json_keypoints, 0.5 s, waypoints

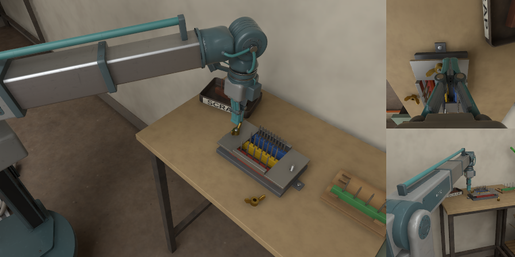R 492 659 69, 0 -1 -100, 0 100 -1, 0. Base. Camera 830 180 609, -52 48 -71, 70 71 -2
{"arm": {"points": [492.2, 659.4, 188.6, 492.1, 648.8, 68.6, 492.1, 668.8, 68.5]}, "base": [0.0, 0.0, 0.000]}

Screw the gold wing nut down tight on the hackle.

{"arm": {"points": [517.9, 662.0, 188.5, 517.7, 651.8, 68.5, 517.7, 671.8, 68.5]}}
